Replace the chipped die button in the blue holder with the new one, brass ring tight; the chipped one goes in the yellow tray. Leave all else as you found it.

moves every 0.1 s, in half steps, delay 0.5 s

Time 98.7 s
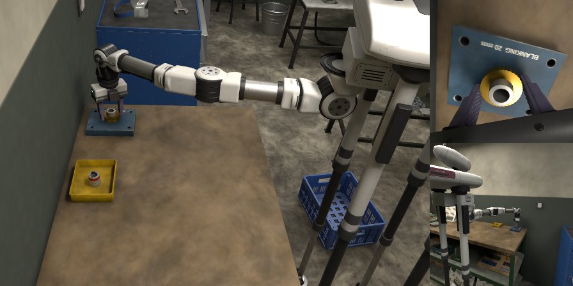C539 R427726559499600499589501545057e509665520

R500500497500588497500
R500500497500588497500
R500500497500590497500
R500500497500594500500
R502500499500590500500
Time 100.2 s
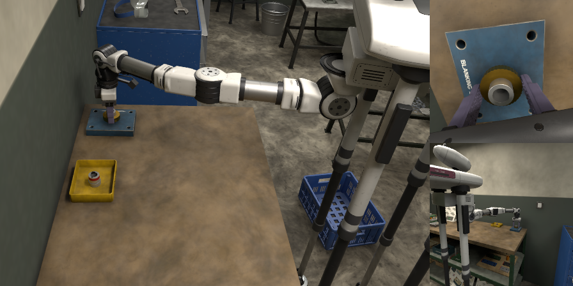C539 R427726559500600501518501402058e509665520

R500438500500498503511
R501418502502492509500
R502416499505484516510
R503424498510476523500e506468410
R506434498511470527507e509476410
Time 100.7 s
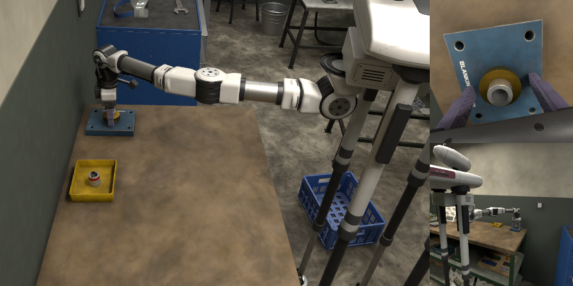C539 R427726558500600501516501401082e509665519

R506444498513468527500
R506454501515472526500
R503474500509482516500
hold
R498500501500500500500
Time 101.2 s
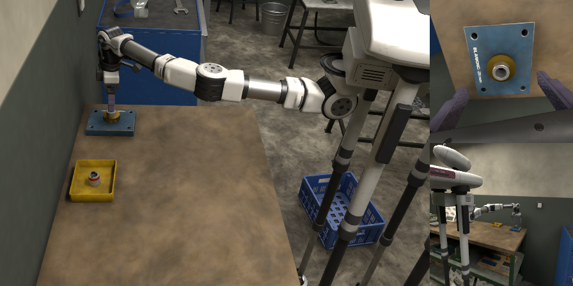C539 R427708558489599503526506403103e509656506

R500502500
hold
hold
hold
hold
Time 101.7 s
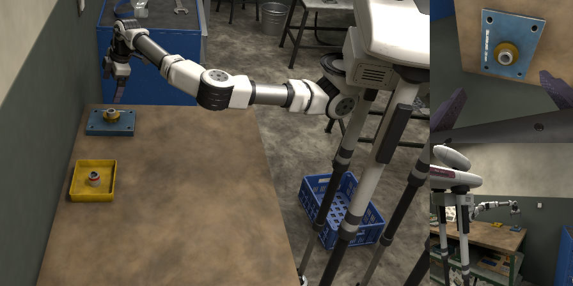C539 R428698558471595507542520411110e512652493

hold
hold
hold
hold
hold
